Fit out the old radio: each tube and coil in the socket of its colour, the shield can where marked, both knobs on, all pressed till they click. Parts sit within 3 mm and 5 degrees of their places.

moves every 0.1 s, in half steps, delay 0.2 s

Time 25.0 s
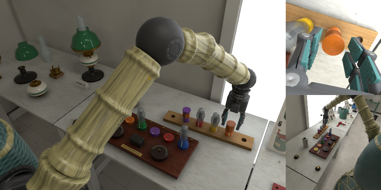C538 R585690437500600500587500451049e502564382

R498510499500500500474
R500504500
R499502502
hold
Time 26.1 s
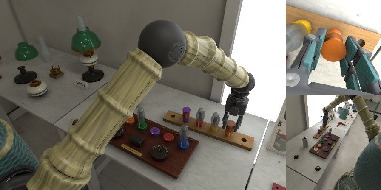C538 R585692437500600500587500451036e503564382

R496422502498502499500
R492414507498504499500
R486410512500506500500
R474418520500506500500
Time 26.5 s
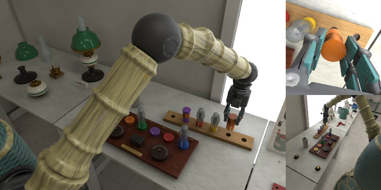C538 R584677437500600500587500450036e497557379

R463432527500506500500
R450450537499506502500e452476518
R439462544499506502500e447478524
R427478549500506500500e446482529
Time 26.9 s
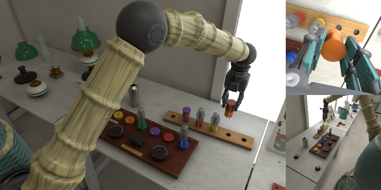C538 R578661441500600500584500446036e488551380

R418490557500506500500
R413504561500506500500
R411510560500508500500
R408516554502508501500
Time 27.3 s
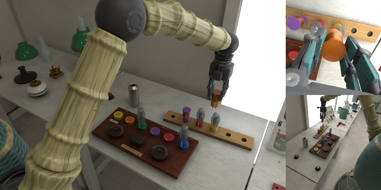C538 R562657453501600500582500442036e475547387

R404514549502506501500
R401516541499506502500
R398516534499508502500
R396516527500508500500
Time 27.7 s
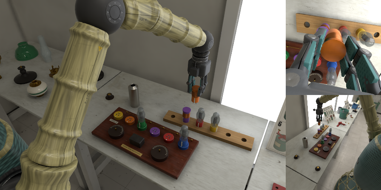C538 R542661464500600500578500438036e463545393

R395514519500508500500e425486514
R392514511502508501500e426486510
R392514503502508501500
R393516496499506502500
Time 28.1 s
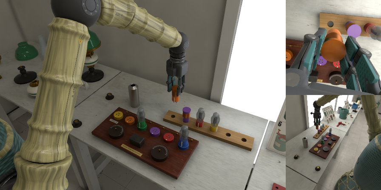C538 R520664470501600500575500433036e446542397

R393516489499506502500
R393520489499508502500
R395522487499508502500e454482481
R400528487499506502500e483482473
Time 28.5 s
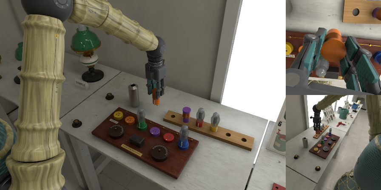C538 R497668468501600500571500429036e430539396

R410534487502506501500e492486478
R432538492502506501500e494496495
R457536496499504502500e506502505
R483524499499502502500e515504504
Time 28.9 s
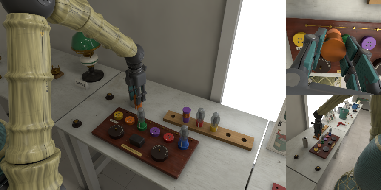C538 R476675466501600501567500426036e426537392

hold
hold
hold
R489502491
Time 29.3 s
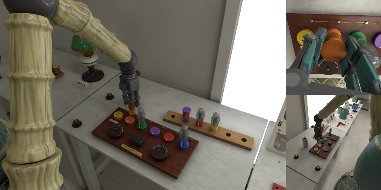C538 R473679466500600500566500425036e428537393

R479506481
R476510478
R481514485
R491516492
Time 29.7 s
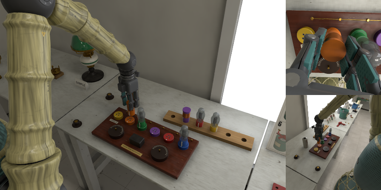C538 R470680463500600500566500425036e426536391

R497514497
R500512500
R500510500
R500506500
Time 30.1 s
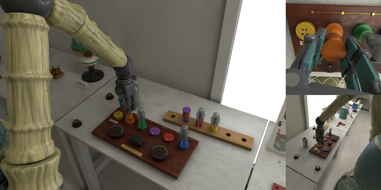C538 R468683462500600500566500425036e426537393

hold
hold
R500510500
R500520500
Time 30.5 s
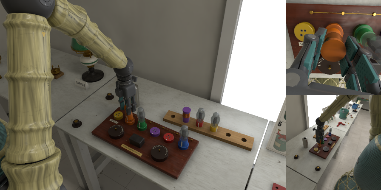C538 R468684462500600500566500425036e427537393

R500524500
R498520499
R498524499
R498528499
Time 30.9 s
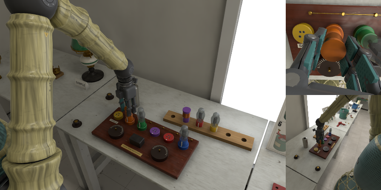C538 R468687462500600500566500425036e428538395

R498530499
R498528499
R498520499
R498510499
R498502499
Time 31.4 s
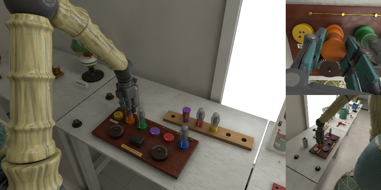C538 R468687462500600501566500425036e428538395

R498494499
hold
hold
R498494499500500500513
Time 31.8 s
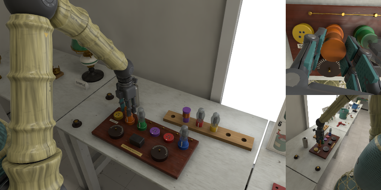C538 R468687462500600500566500425036e427538394

hold
hold
R499494502
R499474502
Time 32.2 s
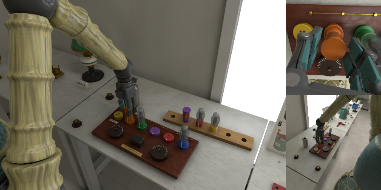C538 R468686462500600501566500425050e427538394

R500452500499502502500
R507438498500508500500
R518438499500512500500e493480467
R536446500500516500500e521484471
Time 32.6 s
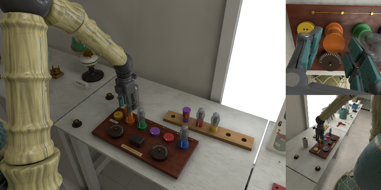C538 R469677462500600501564500423050e425535389

R551460500499516502500e532492482
R571478501500518500500e534502499
R584492501498520499500
R594504501498524499500
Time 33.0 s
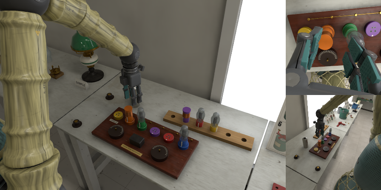C538 R480668462500600500554501416050e430533385

R598514499500524500500
R600520500500524500500
R600524500501524498500
R600528500500526497500
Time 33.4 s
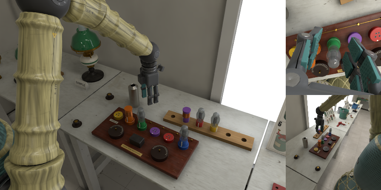C538 R500670462499600500538500408049e441537390

R600530500500526497500
R597530501501524498500
R590530500500522500500
R570528499500518500500
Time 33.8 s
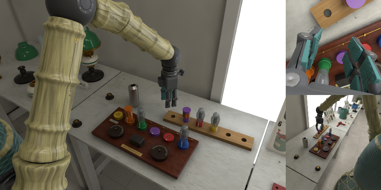C538 R522676462500600500520500402049e454544397

R546526501501512498500
R523514500500506497500
R506502499500502497500
hold
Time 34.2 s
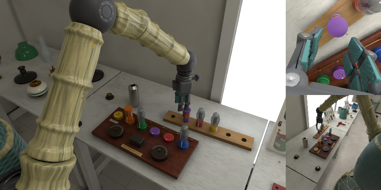C538 R533681461499600500510500401050e461550400

hold
R514512501
R529524503500502500500
R529534503
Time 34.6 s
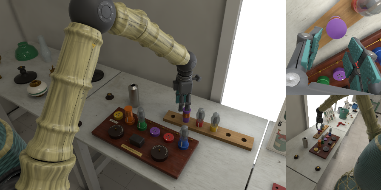C538 R534682462500600500510500401049e462550401

R519536502
R507532501
R502524501
R500516500
